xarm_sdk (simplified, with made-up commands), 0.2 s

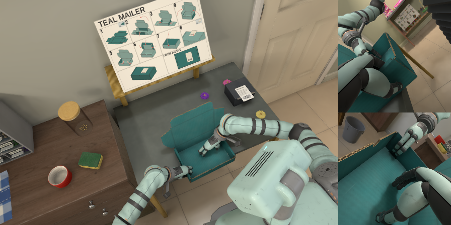R 450 -3 787, 0 2 -100, -2 100 2, 59, tips 13 3 104, 17 73 105, 3 76 105. L 390 147 785, 3 -19 -98, -12 97 -19, 4, tips 13 -38 102, 17 -53 105, 4 -55 104. Base. Camera 41 224 1876, 54 -10 -84, -35 -93 -12
right.set_servo_cartesian([450.4, -2.6, 786.5, 179.1, 0.0, -178.9])
right.set_gripper_position(625)
right.move_thumb(12.6, 2.8, 104.4)
right.move_index(17.4, 73.1, 105.3)
right.move_middle(3.2, 76.1, 104.7)
left.set_servo_cartesian([390.1, 147.5, 784.7, -168.9, 0.3, -172.8])
left.set_gripper_position(39)
left.move_thumb(12.8, -37.7, 102.3)
left.move_index(17.3, -53.3, 104.5)
left.move_middle(3.7, -54.8, 104.0)
base.move(0.0, 0.0, 0.0)

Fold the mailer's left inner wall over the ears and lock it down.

right.set_servo_cartesian([447.0, 9.3, 805.3, 178.7, 0.4, -179.7])
right.set_gripper_position(549)
right.move_thumb(12.6, 7.7, 104.4)
right.move_index(17.4, 69.8, 105.2)
right.move_middle(3.3, 72.2, 105.7)
left.set_servo_cartesian([389.3, 147.9, 784.3, -168.9, 0.2, -172.8])
left.set_gripper_position(0)
left.move_thumb(16.6, -59.9, 89.9)
left.move_index(16.8, -37.7, 98.3)
left.move_middle(3.9, -46.3, 100.4)
base.move(-0.1, 0.0, 0.0)
